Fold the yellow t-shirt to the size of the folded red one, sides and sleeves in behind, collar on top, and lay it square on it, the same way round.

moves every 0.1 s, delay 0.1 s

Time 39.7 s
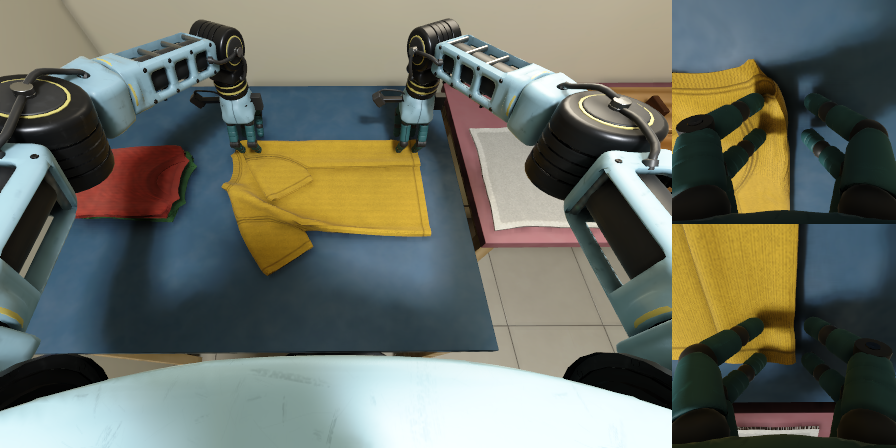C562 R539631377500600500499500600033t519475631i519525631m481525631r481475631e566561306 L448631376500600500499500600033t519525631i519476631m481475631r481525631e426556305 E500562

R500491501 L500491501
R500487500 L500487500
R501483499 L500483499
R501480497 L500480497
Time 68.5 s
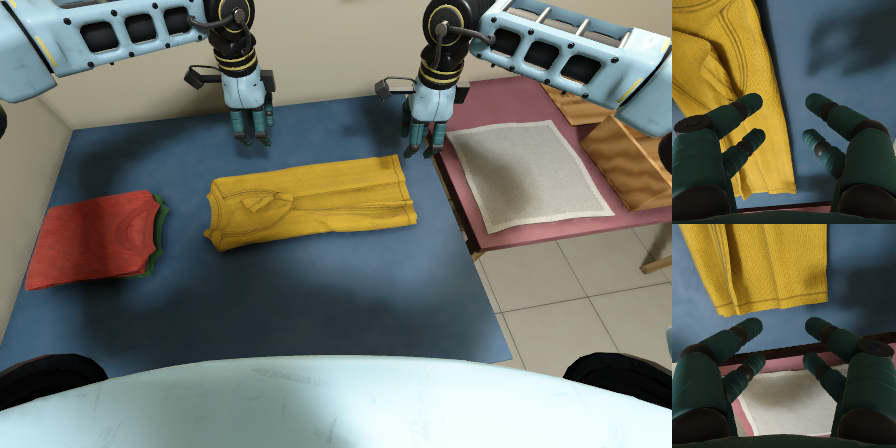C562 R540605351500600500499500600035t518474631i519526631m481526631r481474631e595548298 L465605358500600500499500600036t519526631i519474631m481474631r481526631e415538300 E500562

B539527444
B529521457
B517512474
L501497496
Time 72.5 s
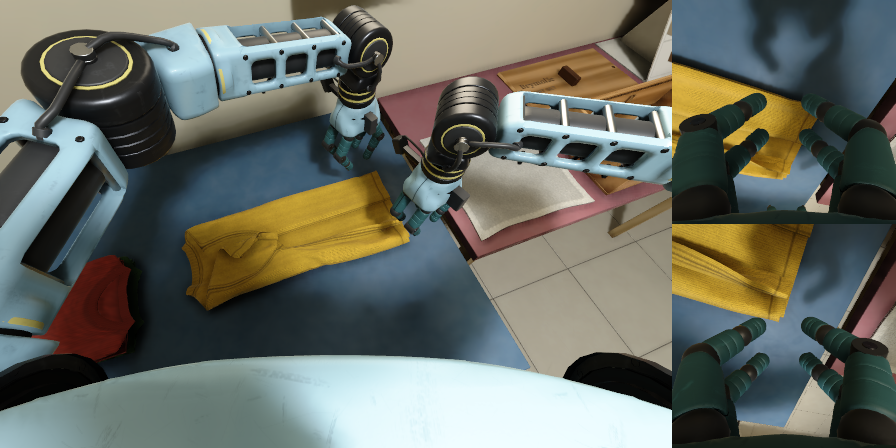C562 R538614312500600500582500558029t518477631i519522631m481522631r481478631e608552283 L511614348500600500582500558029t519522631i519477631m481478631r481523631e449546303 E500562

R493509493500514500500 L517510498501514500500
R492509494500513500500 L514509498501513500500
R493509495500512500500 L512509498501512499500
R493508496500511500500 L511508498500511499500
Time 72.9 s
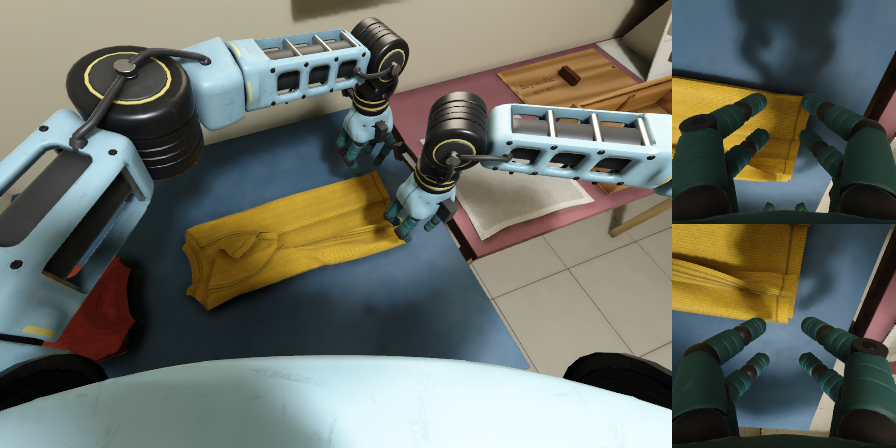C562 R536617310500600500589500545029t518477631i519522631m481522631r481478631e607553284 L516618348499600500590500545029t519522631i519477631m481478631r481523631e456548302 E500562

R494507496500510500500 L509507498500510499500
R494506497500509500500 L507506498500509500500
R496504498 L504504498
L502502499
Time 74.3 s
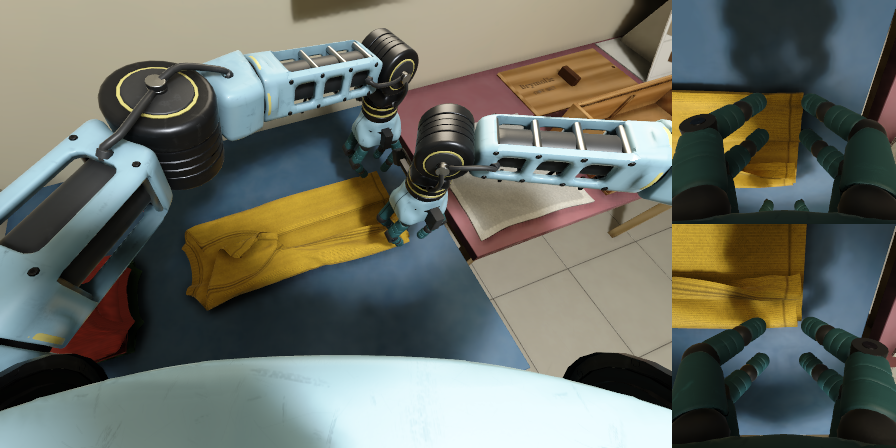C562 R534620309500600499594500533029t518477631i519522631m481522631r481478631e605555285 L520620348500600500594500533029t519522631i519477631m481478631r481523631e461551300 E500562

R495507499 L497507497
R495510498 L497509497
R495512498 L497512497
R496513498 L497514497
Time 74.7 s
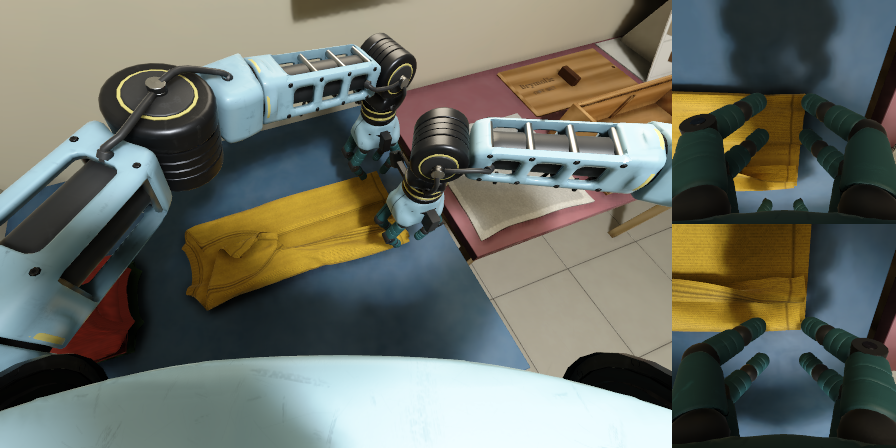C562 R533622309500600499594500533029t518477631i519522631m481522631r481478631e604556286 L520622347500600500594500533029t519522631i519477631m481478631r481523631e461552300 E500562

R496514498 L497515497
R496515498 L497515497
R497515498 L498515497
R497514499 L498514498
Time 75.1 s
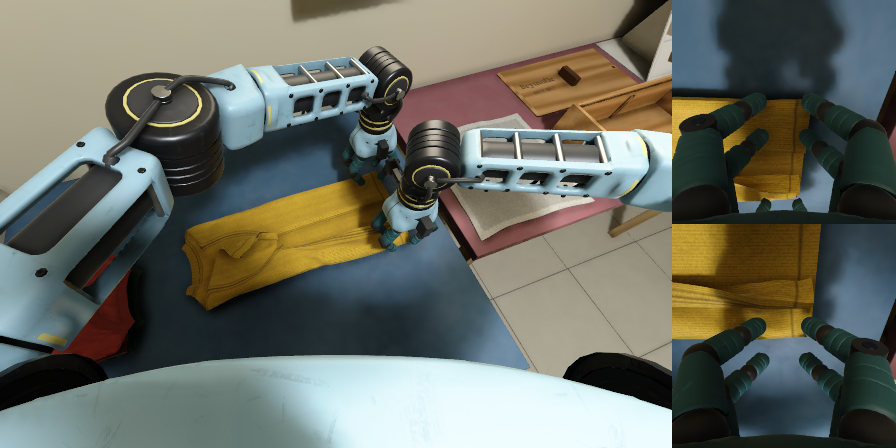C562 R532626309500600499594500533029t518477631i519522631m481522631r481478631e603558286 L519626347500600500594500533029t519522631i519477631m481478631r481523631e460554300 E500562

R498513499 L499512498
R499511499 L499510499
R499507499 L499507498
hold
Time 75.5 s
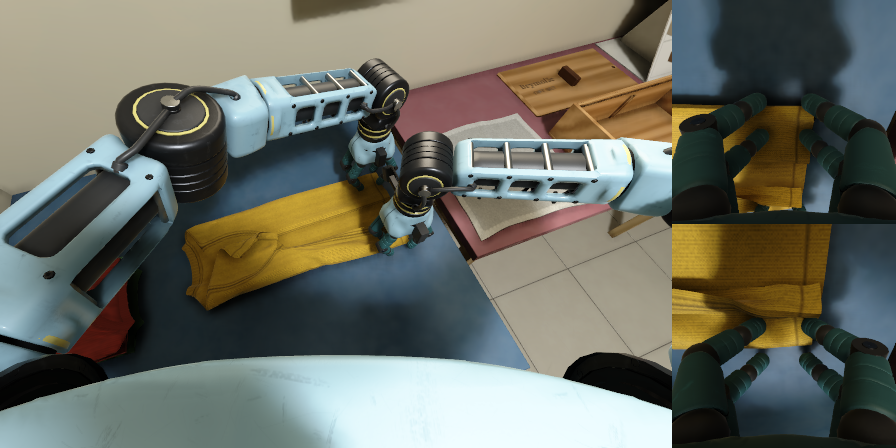C562 R531631309500600499594500533029t518477631i519523631m481522631r481478631e602560287 L519631347500600500594500533029t519522631i519477631m481478631r481523631e461556300 E500562

hold
hold
Rt500504500i500496500m500496500r500505500 Lt500496501i500505500m500504501r500496501
hold
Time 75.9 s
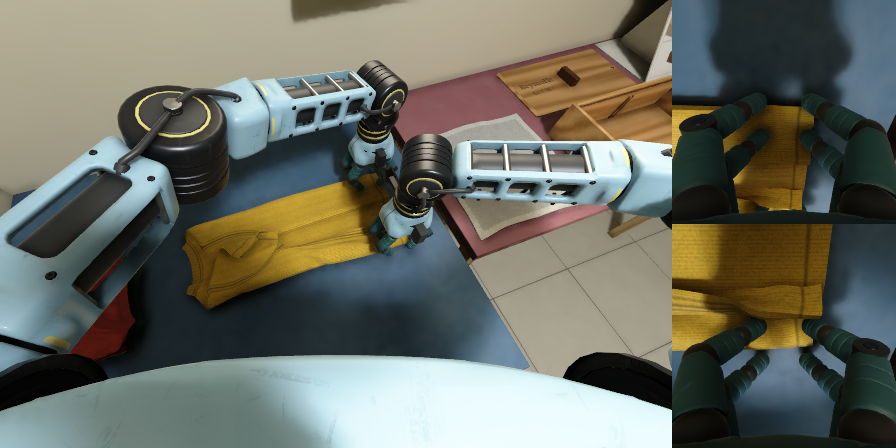C562 R531631309500600500594500533029t518478631i519523631m481522631r481478631e602560287 L519631347500600500594500533029t519522631i519478631m481478631r481523631e461557300 E500562

Rt500504500m500496500 Lt500496500i500505500
Rt500504500i500496500m500496500r500505500 Lt500494500i500505500m500505500r500495500
Rt500504500i500496500m500496500r500505500 Lt500494500i500505500m500505500r500495500
Rt500504500m500496500 Li500505500m500506500r500495500
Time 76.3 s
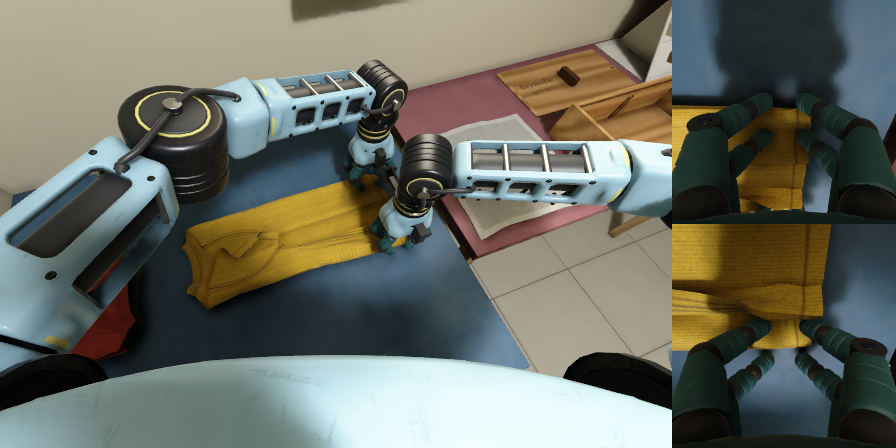C562 R531631309500600500594500533022t518482631i519520631m481518631r481484631e602560287 L519631347500600500594500533017t519516631i519483631m481482631r481520631e461557300 E500562

Rt500504500i500501500m500496500r500505500 Lt500494500i500505500m500505500r500495500
Rt500504500m500496500r500505500 L499504500t500494500i500505500m500505500r500495500
Rt500504500m500496500 Lt500494500i500505500m500506500r500495500
Rt500504500m500496500r500505500 Lt500494500i500505500r500498500
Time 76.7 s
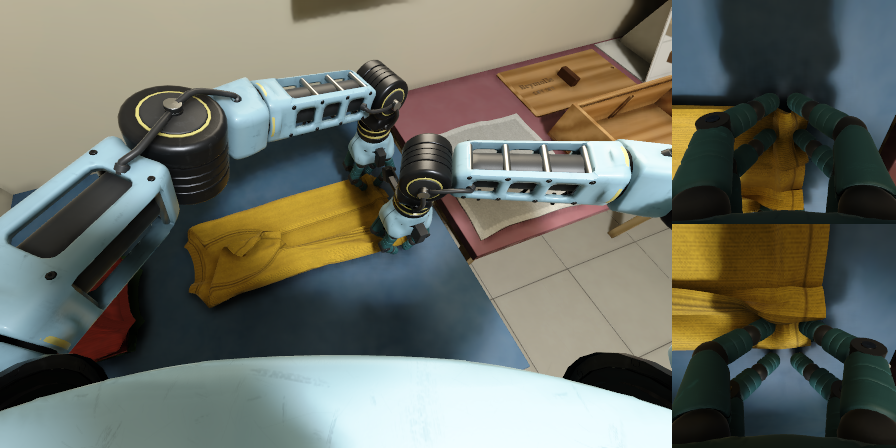C562 R531631309500600500594500533019t518486631i519520630m481513631r481489631e602560287 L519631347500600500594500533004t519509631i519489631m481486631r481516631e461557300 E500562

Rt500504500i500502501m500496500r500505500 Lt500494500i500505500m500505500r500501500
Rt500504500m500496500 Lt500494500i500505500m500501500
Rt500499500m500501500r500505500 Li500506500
Rr500505500 Lt500495499i500507499
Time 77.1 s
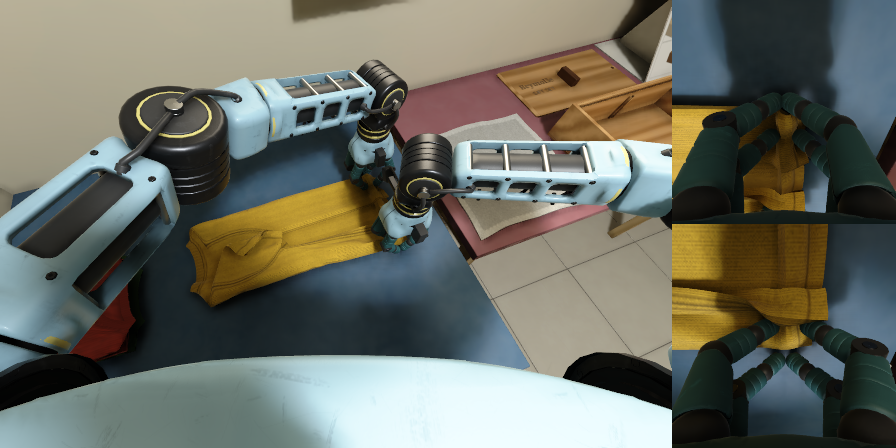C562 R531631309500600500594500533016t518489631i519521630m481509631r481494631e602560288 L519631347500600500594500533000t519505632i519492632m481488631r481516630e462557300 E500562

Rr500505500 Li500508499r500501501
Rt500505498i500493498m500491497r500508496 Lt500484492i500522488m500519492r500483494
Rt500518492i500474489m500472485r500524483 Lt500473482i500537472m500535478r500466481
Rt500528483i500460475m500459469r500536467 Lt500465472i500546455m500544463r500457467
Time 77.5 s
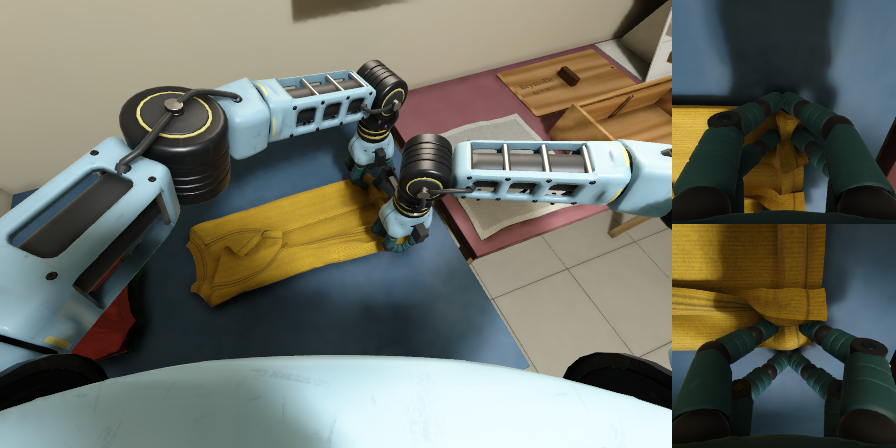C562 R531631309500600500594500533013t518490630i519519630m481510631r481498631e602560287 L519631347500600500594500533000t519503633i519493633m481492630r481512630e462557300 E500562

Rt500526482i500461472m500457463r500539461 Li500546456m500539466r500460468
R500501499i500463474r500539462 Lt500468474i500546457
Rt500524484
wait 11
R500497499 L499499499
R500493499 L499495499
R500488499 L499489499
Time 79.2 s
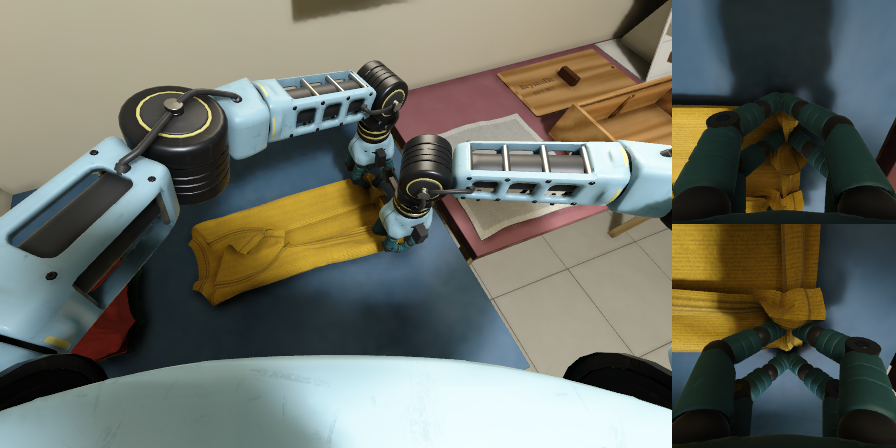C562 R531632309500600500594500533001t519495628i519512628m481508630r481499630e602560287 L519631347500600500594500533000t519502631i519493633m481494629r481511629e461557300 E500562

R499484499 L499484499
R499480499 L499480498
R499478499 L499478498
R499478499 L499477499
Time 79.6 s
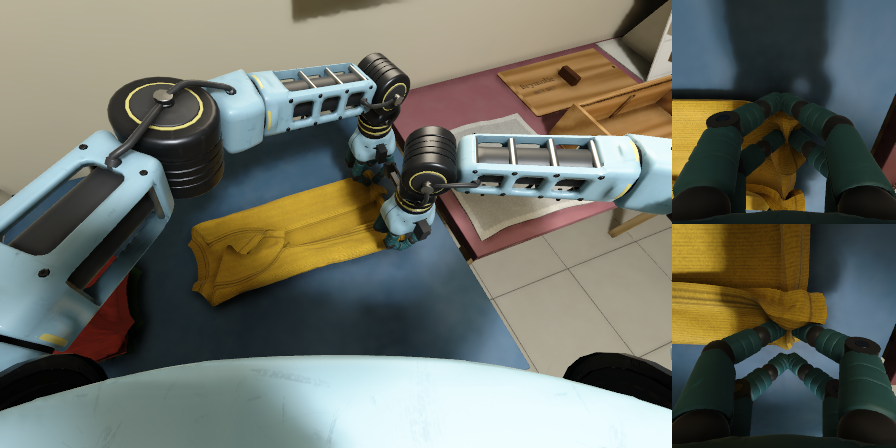C562 R529631311500600500594500534001t519495628i519512628m481508630r481499630e601562289 L517631349500600500594500534000t519502631i519493633m481494629r481511629e458558302 E500562

R499478500 L499477499
R499479499 L499478499
R499480499 L499480499
R499482499 L499482499
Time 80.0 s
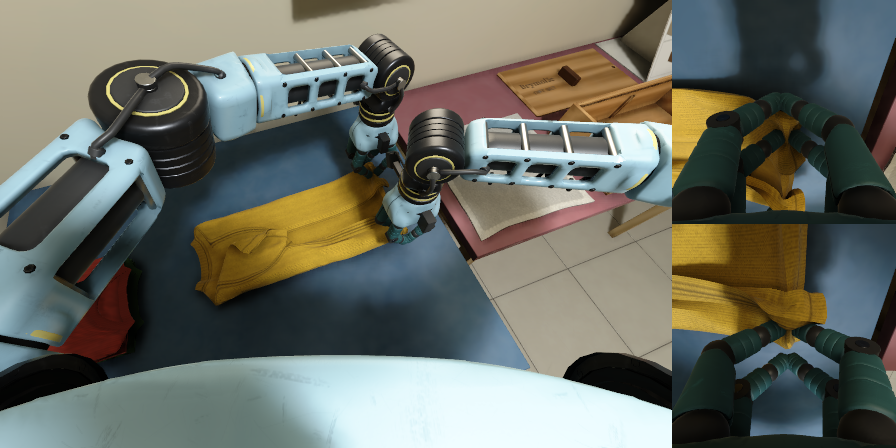C562 R531621309500600500594500533001t519495628i519512628m481508630r481499630e603556287 L519621346500600500594500533000t519502631i519493633m481494629r481511629e458551301 E500562

R500485499 L499485499
R499490499 L499489499
R499494499
R499497499 L499497499
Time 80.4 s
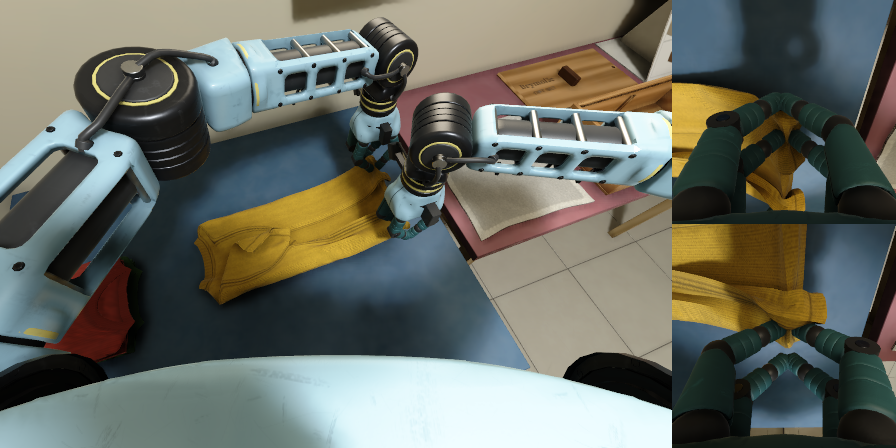C562 R531616309500600500594500533001t519495628i519512628m481508630r481499630e604554287 L519616347500600500594500533000t519502631i519493633m481494629r481511629e458548301 E500562

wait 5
L498500499
hold
hold
hold
hold
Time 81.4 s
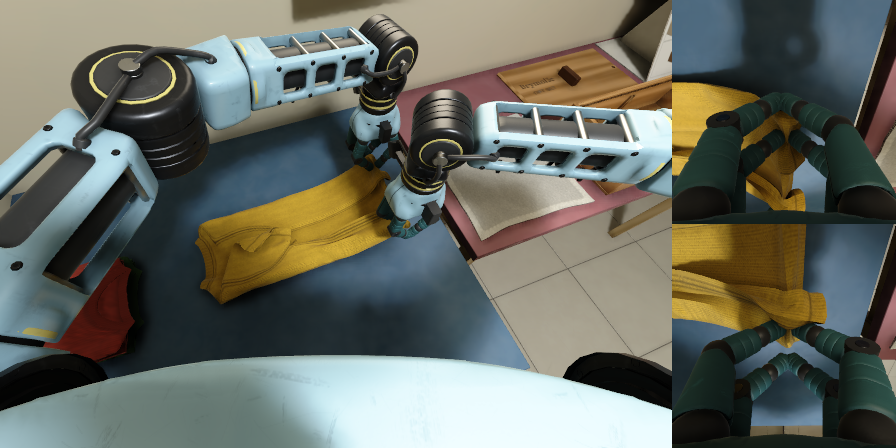C562 R531615309500600499594500533001t519495628i519512628m481508630r481499630e604554287 L519616347500600500594500533000t519502631i519493633m481494629r481511629e458548301 E500562

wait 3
R497496498 L497496498
R494492497 L494492497
R492489496 L492489496
R490488496e494492506 L490487495
R489487496 L488486495
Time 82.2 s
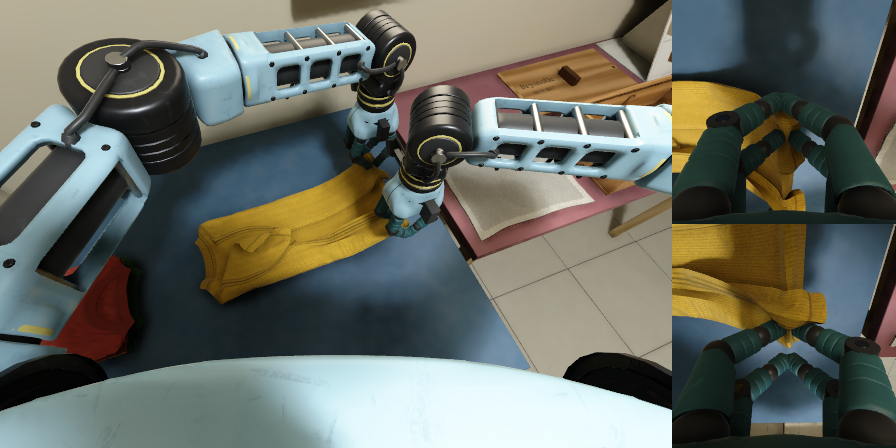C562 R530613308500600500594500533001t519495628i519512628m481508630r481499630e603553287 L517614346500600500594500533000t519502631i519493633m481494629r481511629e456547302 E500562

R488486495 L488486495
R487485495 L486486495
R486485494 L486485494
R485485494 L484485494
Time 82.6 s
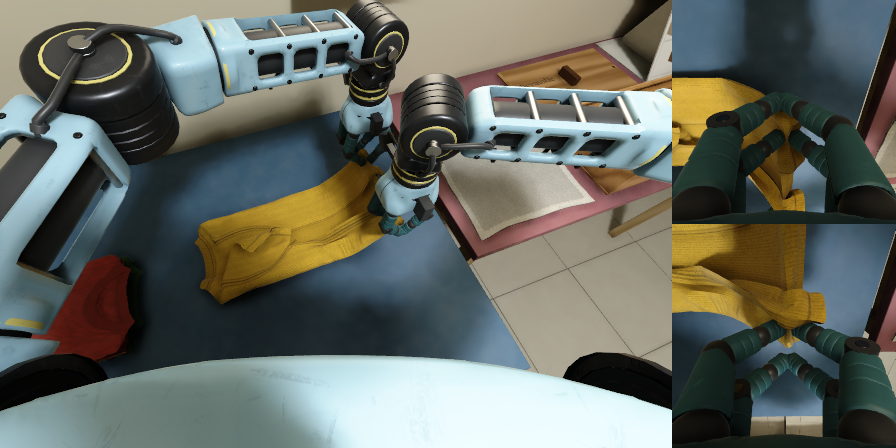C562 R526609307500600500594500533001t519495628i519512628m481508630r481499630e601551289 L514609345500600500594500533000t519502631i519493633m481494629r481511629e451544303 E500562

R483485493 L483485493
R482486493 L482485493
R481486493 L481485493
R481486493 L480486492
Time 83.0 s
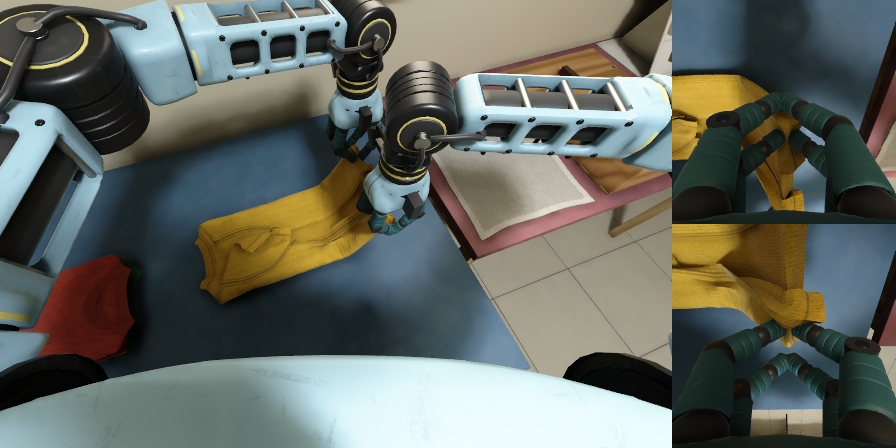C562 R521605305500600500594500533001t519495628i519512628m481508630r481499630e597549292 L509605343500600500594500533000t519502631i519493633m481494629r481511629e444541303 E500562

R480487492 L479487492e478489498
R478488491 L478488491
R477489491 L478489491
R476490490 L477490490
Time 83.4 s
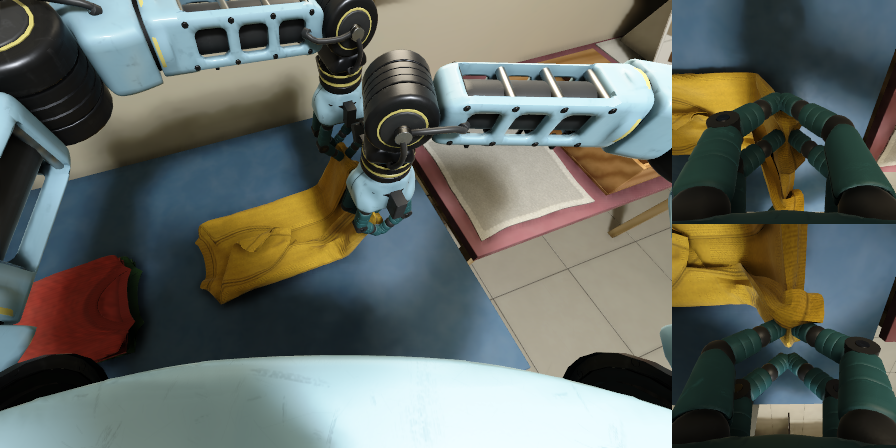C562 R514605305500600500594500534001t519495628i519512628m481508630r481499630e590551298 L501605343500600500594500534000t519502631i519493633m481494629r481511629e436542304 E500562

R476491490 L476491490
R475493490 L475493490
R474494490 L474494490
R473496490500500501500 L473496490
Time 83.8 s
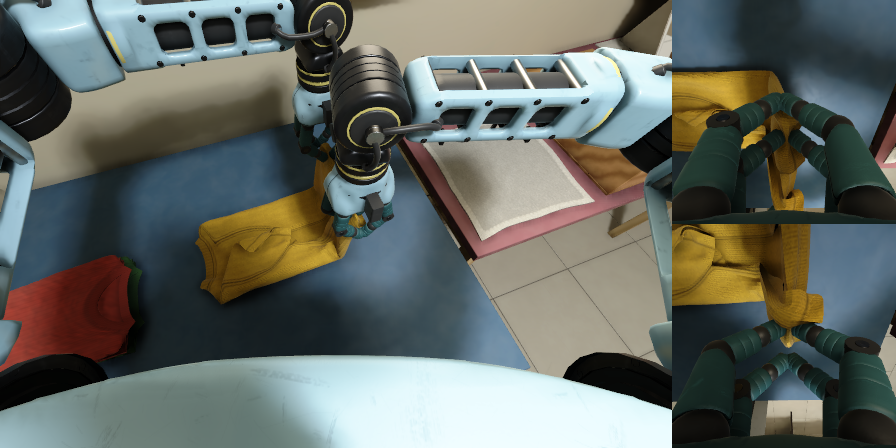C562 R507602303501600500594500534001t519495628i519512628m481508630r481499630e583550301 L494602341500600500594500534000t519502631i519493633m481494629r481511629e428540303 E500562

R473497489 L473497490
R473499489 L472499489
R473501489 L472501489
R472504489 L472503489
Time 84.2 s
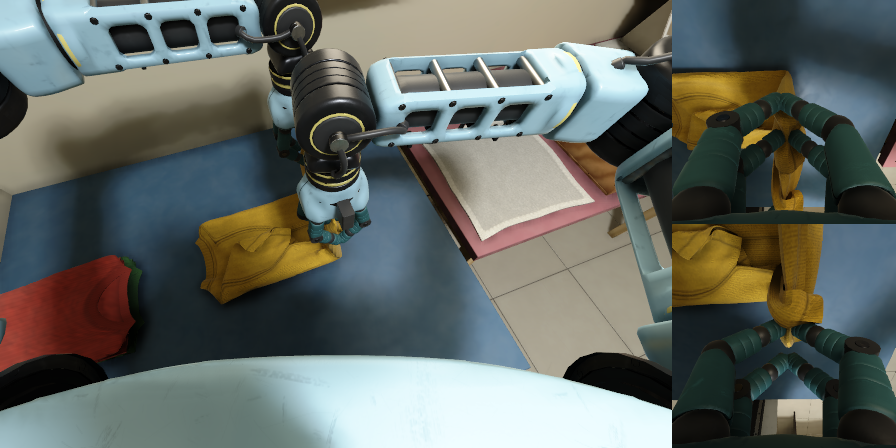C562 R498601300500600499594500534001t519495628i519512628m481508630r481499630e575549304 L485602338500600500594500534000t519502631i519493633m481494629r481511629e419539301 E500562

R472505489 L473505489
R472507489 L473507489
R473508489 L473509489
R473510489 L473510489
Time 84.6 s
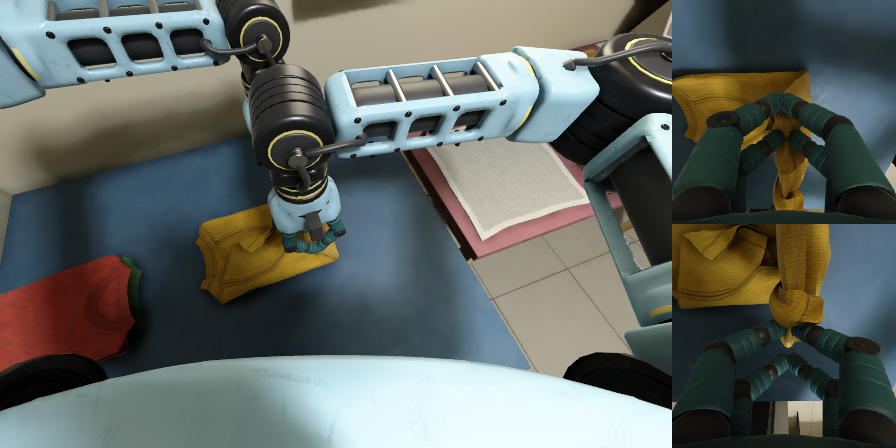C562 R489603297500600499594500534001t519495628i519512628m481508630r481499630e566550305 L476603335500600500594500534000t519502631i519493633m481494629r481511629e411539297 E500562

R474512489 L473512489
R474514489 L474513489
R475515490 L474515490
R475516490 L475516490
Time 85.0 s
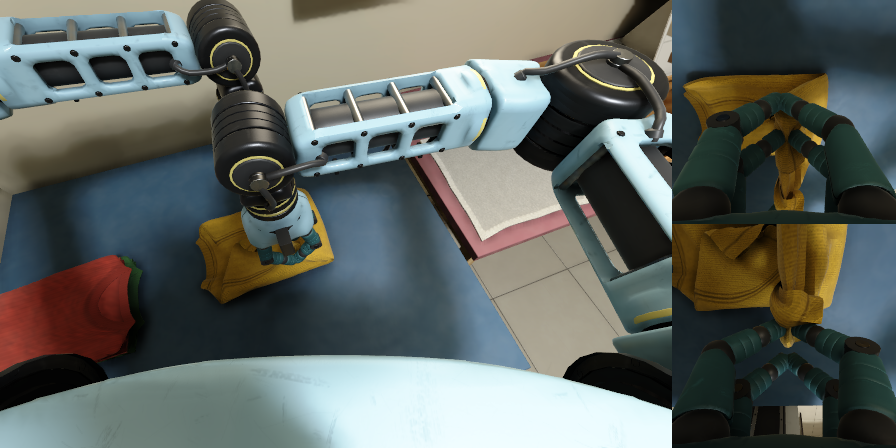C562 R481607294500600499594500534001t519495628i519512628m481508630r481499630e557552306 L468607331500600500594500534000t519502631i519493633m481494629r481511629e404541293 E500562

R476517490 L476516490
R477517490 L477517491e483505487
R478517491 L479518491e485505488
R479518491 L480519491e487505489
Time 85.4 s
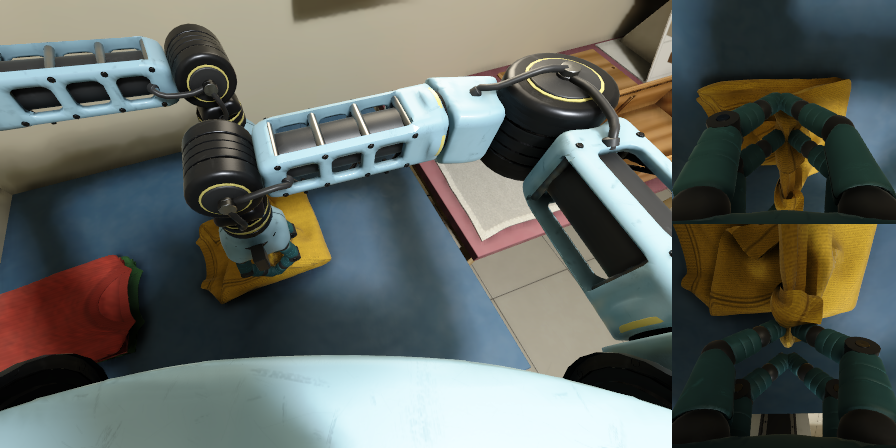C562 R474612291500600499594500534001t519495628i519512628m481508630r481499630e549554305 L461612329500600500594500534000t519502631i519493633m481494629r481511629e397543289 E500562

R481519492 L480519492
R482519492 L481518492
R483519492 L482518492
R484518493 L484518493
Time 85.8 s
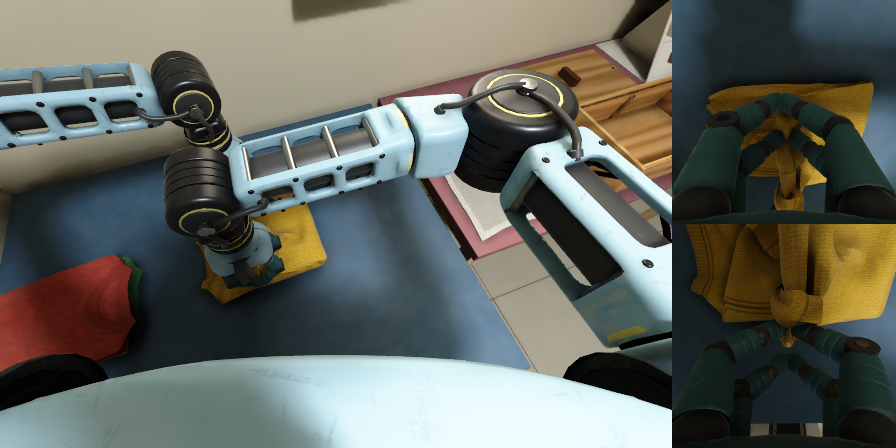C562 R467618289500600499594500534001t519495628i519512628m481508630r481499630e543557303 L454619327500600500594500534000t519502631i519493633m481494629r481511629e393545285 E500562

R485517493 L485517493
R486516494 L486517494
R488515494 L488515494
R492511496 L492510496
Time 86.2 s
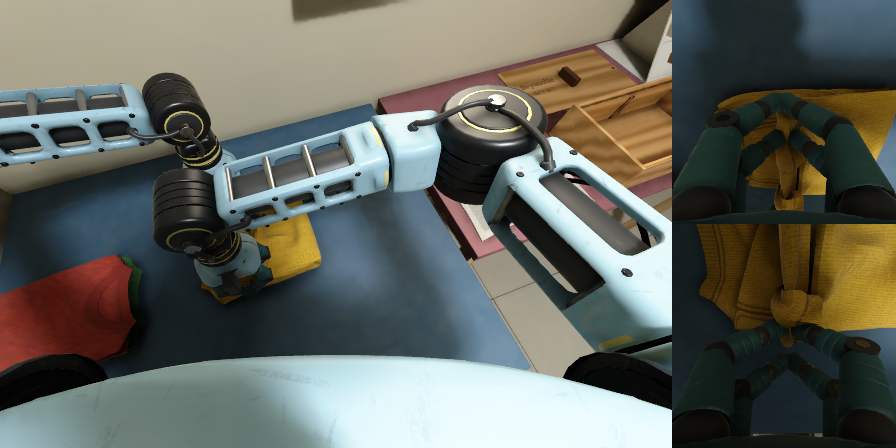C562 R462624287500600499594500534001t519495628i519512628m481508630r481499630e537560301 L449624325500600500594500534000t519502631i519493633m481494629r481511629e390547282 E500562

L496506497
hold
hold
hold
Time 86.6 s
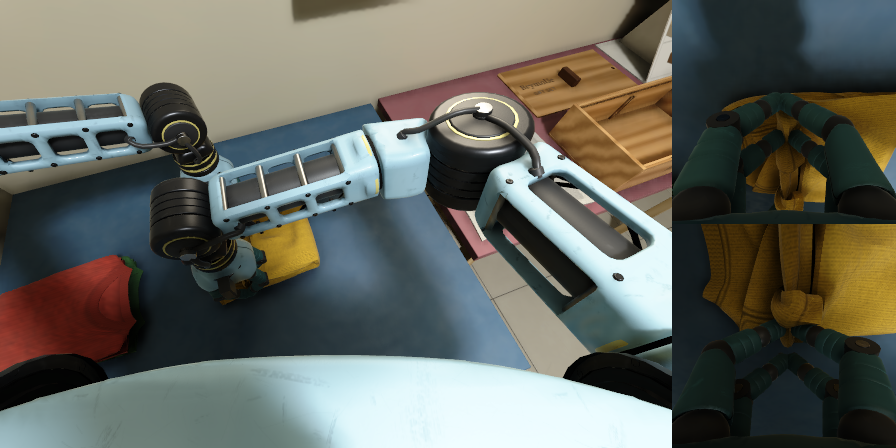C562 R460626286500600499594500534001t519495628i519512628m481508630r481499630e535561300 L448627324500600500594500534000t519502631i519493633m481494629r481511629e389549281 E500562

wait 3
R502499499 L502499499
hold
hold
L502499500
R501500499
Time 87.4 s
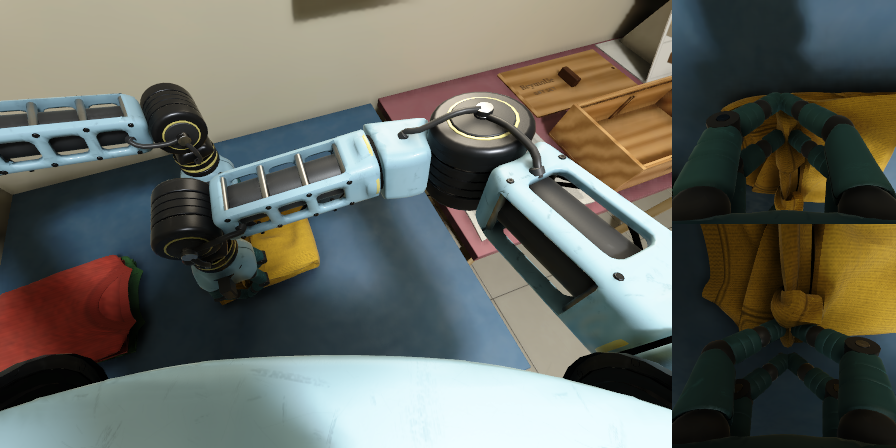C562 R461626286500600499594500534001t519495628i519512628m481508630r481499630e535561300 L448627324500600500594500534000t519502631i519493633m481494629r481511629e389549281 E500562

hold
L501499499
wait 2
R500501499 L499501499
R498503498 L498503498
R496505498 L496505498
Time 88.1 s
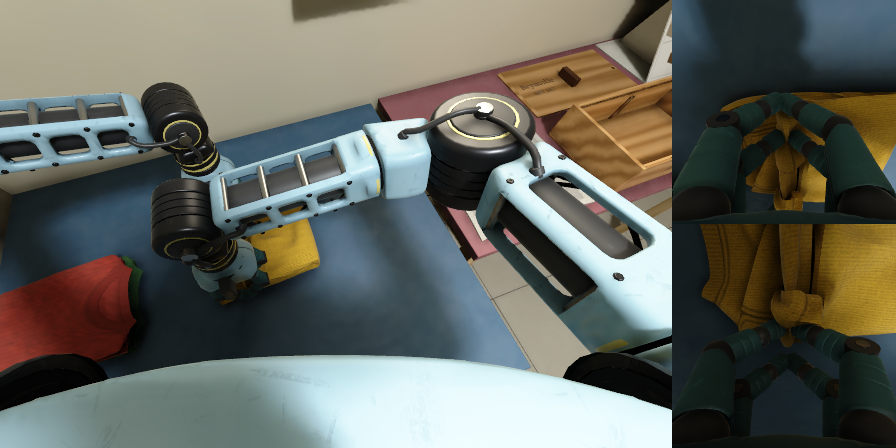C562 R461626286500600499594500534001t519495628i519512628m481508630r481499630e535561300 L448627324500600500594500534000t519502631i519493633m481494629r481511629e389549281 E500562

R495507497 L495506498
R496507498 L495507498
R496506498 L496506498
R498504498
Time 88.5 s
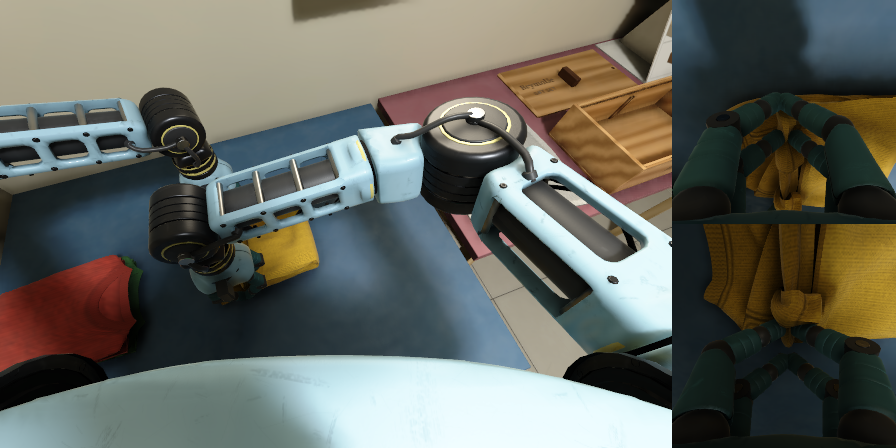C562 R459628286500600499594500534001t519495628i519512628m481508630r481499630e534562300 L446628324500600500594500534000t519502631i519493633m481494629r481511629e388549280 E500562

L499502498
hold
hold
hold
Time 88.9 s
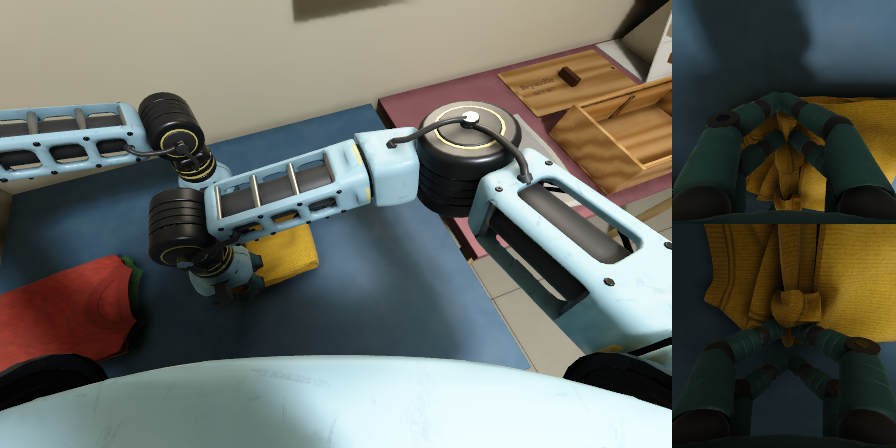C562 R458629286500600500594500534001t519495628i519512628m481508630r481499630e533563299 L445630324500600500594500534000t519502631i519493633m481494629r481511629e388550280 E500562

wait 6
R499499499t500520486i500467478m500462469r500535468 L499499499t500473479i500542463m500535471r500464473
R498499498t500503497i500485493m500482489r500513489 L498499499t500493493i500520485m500515490r500483490
R497499498t500482503i500509502m500512500r500482500 L497499498t500520500i500488498m500486501r500509501
R496499498t500474503i500519503m500523501r500470501 L496499498t500523500i500475499m500475502r500520502
R496499498t500473503i500524504r500473502 L496499497t500525501m500472502r500523502
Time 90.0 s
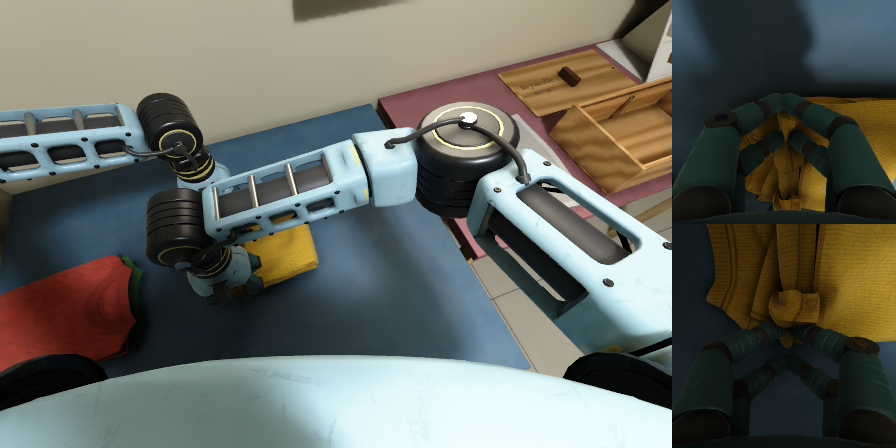C562 R458629286500600500594500534002t519493628i519511628m481508630r481497630e532563299 L445630324500600500594500534000t519504630i519494631m481493629r481511629e388550279 E500562

R496499497t500486501i500516502 L496499497m500481501r500517502
R496500497t500496500 L497499497m500492500r500507500
R497500497t500501500i500501500 L497499498m500499500r500501500
R497500498 L497499498
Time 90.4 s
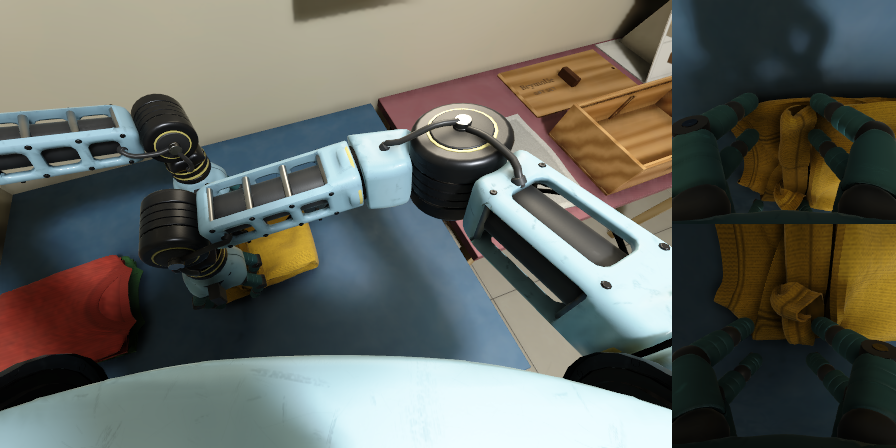C562 R456629285500600499594500534048t519467631i519531631m481530631r481470631e531563298 L443630323500600500594500534044t519530631i519470631m481468631r481532631e387550278 E500562

R497499498 L496499498
R496499497 L496499497
R496498497 L496498497
R497495498 L497494497
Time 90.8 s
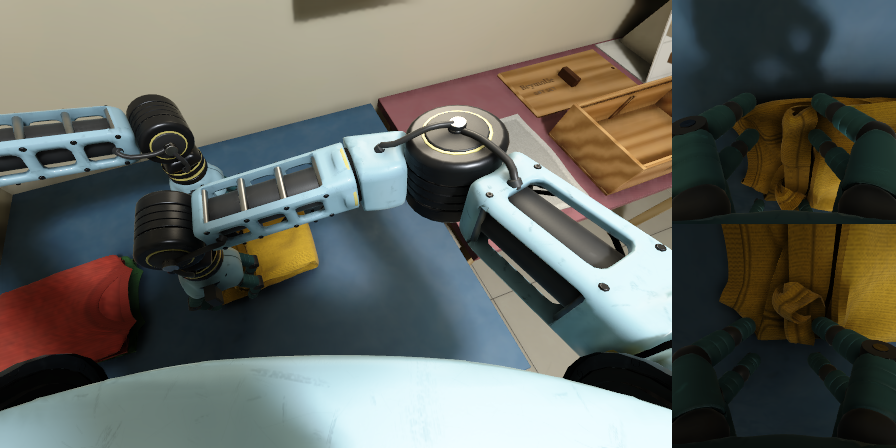C562 R455629285500600499594500534047t519468631i519531631m481531631r481469631e530563298 L442630323500600500594500534046t519531631i519469631m481468631r481532631e386550277 E500562

R499490498 L498490498
R500484499 L499484499
R501479499 L500479499
R503475500 L501475499
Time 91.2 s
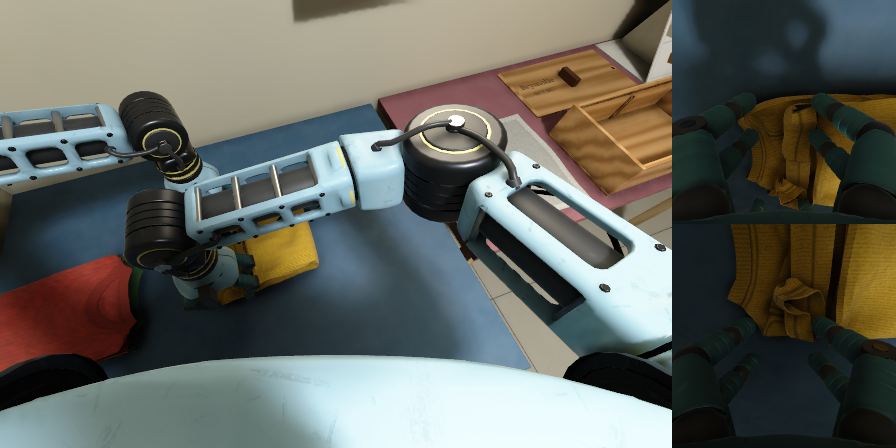C562 R454627284500600499594500534047t519468631i519531631m481531631r481469631e529562297 L441627322500600500594500534046t519531631i519469631m481468631r481532631e385549275 E500562

R504472500 L502472499
R506471501 L503470500
R507470502 L504470501
R508473502 L505472501
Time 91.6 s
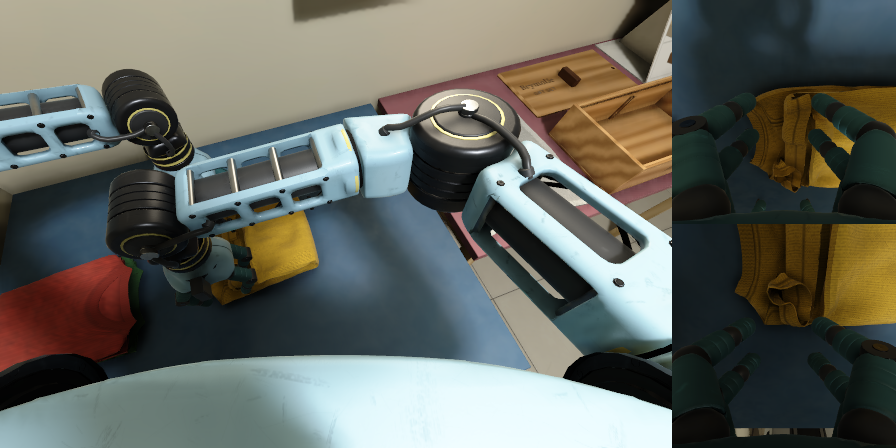C562 R455619284499600500594501534047t519468631i519531631m481531631r481469631e530558299 L441619322500600500594500534046t519531631i519469631m481468631r481532631e384547274 E500562

R508476502 L506476501e502491502
R506484501 L504483500e502493502
R504490500 Le501495501
hold
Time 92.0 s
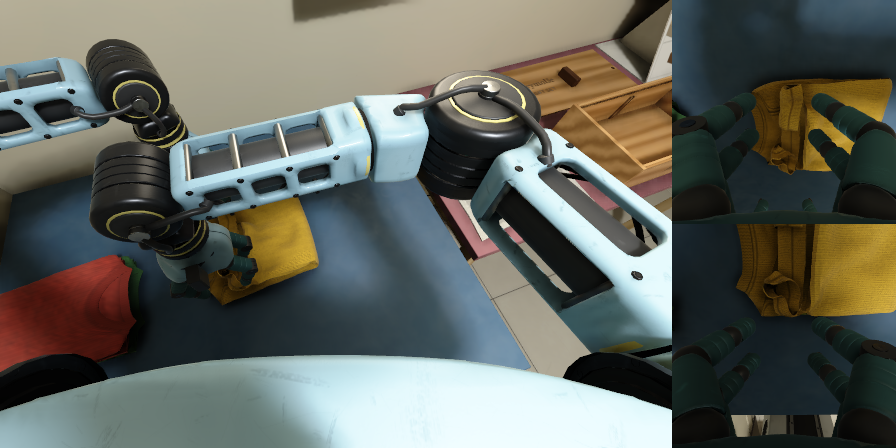C562 R457611285499600500594501534047t519468631i519531631m481531631r481469631e532555300 L442611323500600500594500534046t519531631i519469631m481468631r481532631e384544274 E500562

hold
hold
hold
R509498501501501500500t500488500i500512500m500513500r500488500 L506499501t500495500i500505500m500505500r500495500
R517496503501502500500t500483500i500517500m500518500r500482500 L511498503
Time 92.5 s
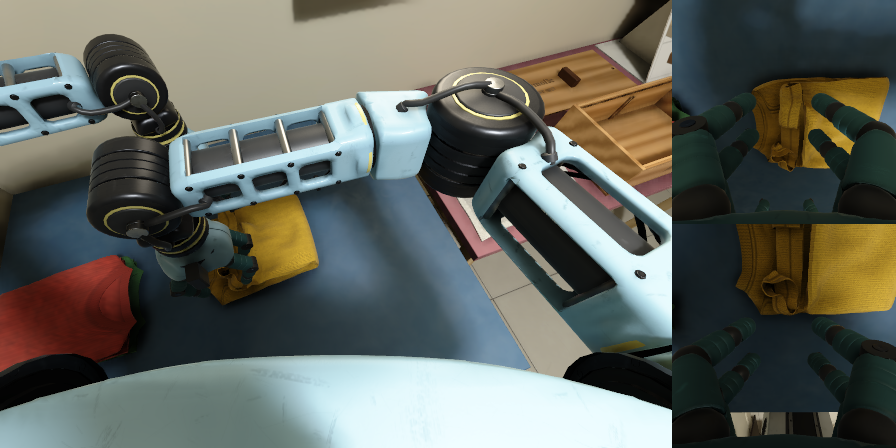C562 R457611285500600499594500534047t519468631i519531631m481531631r481469631e532554300 L442611323500600500594500534046t519531631i519469631m481468631r481532631e384544274 E500562

R526494505i500516500 L516497505i500505500m500505500r500495500
R531493507500503500500 L518496506t500495500i500505500m500505500r500495500
R535492508500503500500 L521496507i500505500m500505500r500495500
R539491508500504499500 L522496507t499500500i500501500m500501500r500499500
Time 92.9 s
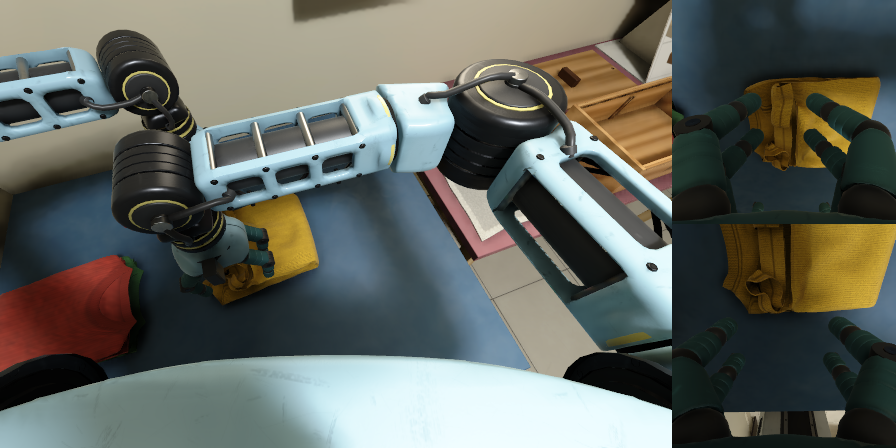C562 R463609287499600500595500532078t519452631i519547631m481547631r481453631e539554302 L446610324500600500594500534036t519526631i519474631m481473631r481527631e387544278 E500562

R543491509500504499500 L524497507t500493498i500512497m500512497r500488497
R546490510500504499500 L525497506t500499500i500501500m500501500r500499500
R549490510499504500500 L527498506t500492498i500511497m500511497r500489497
R552489511499504500500e552500502 L528498505t500502501i500497501m500497501r500503501e521495519
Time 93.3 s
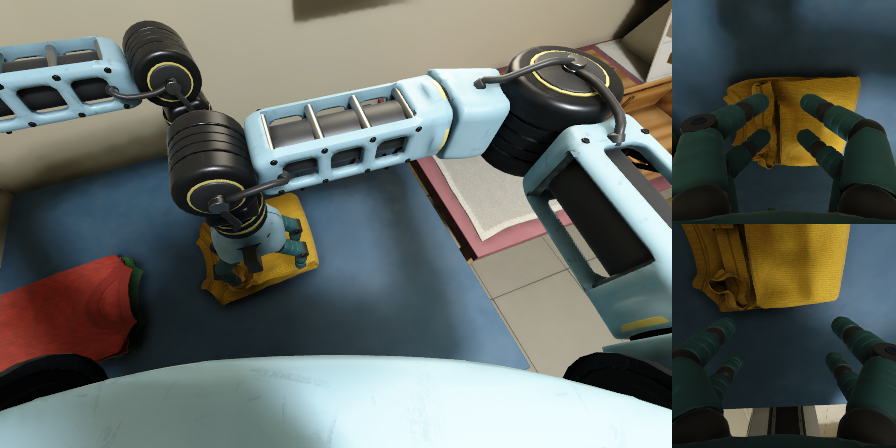C562 R474607289500600500596500528080t519452631i519548631m481548631r481452631e551552305 L452610326500600500594500534026t519521630i519480630m481479630r481520630e391543283 E500562

R555489511500504499500 L529499504
R557489512500505499500 L529500503
R559488512500505499500 L529501502
R560488512500505499500 L528501501
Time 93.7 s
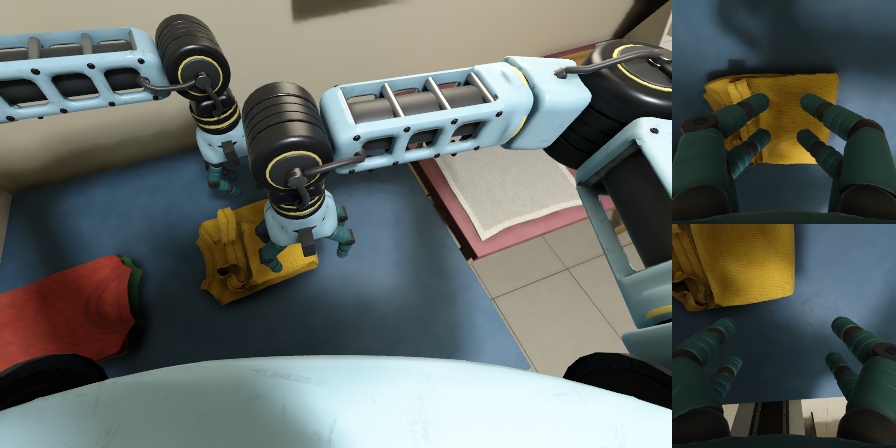C562 R491603294499600500597501524081t519452631i519548631m481548631r481452631e567551305 L461609328500600500594500534026t519522631i519479631m481479631r481521631e397541288 E500562

R562489512500505499500 L528502499
R563489513500505499500 L527503497
R563489513500505499500 L526504495
R562489512499505499500 L524505493
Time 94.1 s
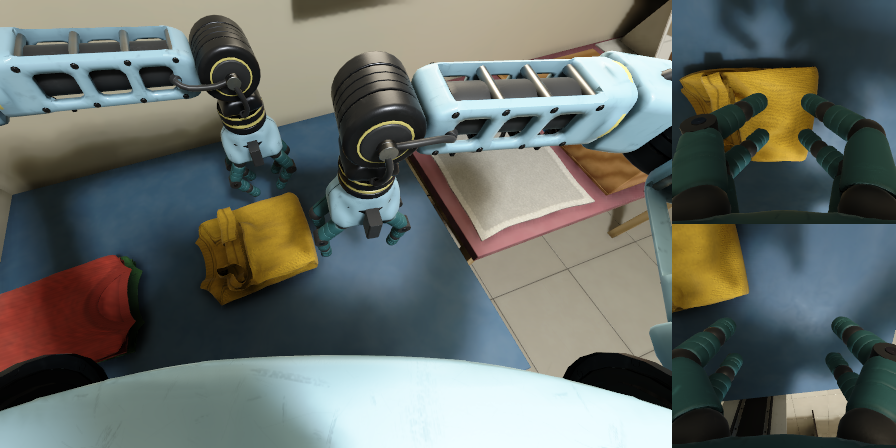C562 R508600297499600500598501519081t519452631i519548631m481548631r481452631e586550300 L469609329500600500594500534028t519522631i519478631m481478631r481522631e403541293 E500562

R561490512500505499500 L522506492
R560490511500505499500 L520507490
R558491511500505499500 L518507489
R556491510500504499500 L516507487
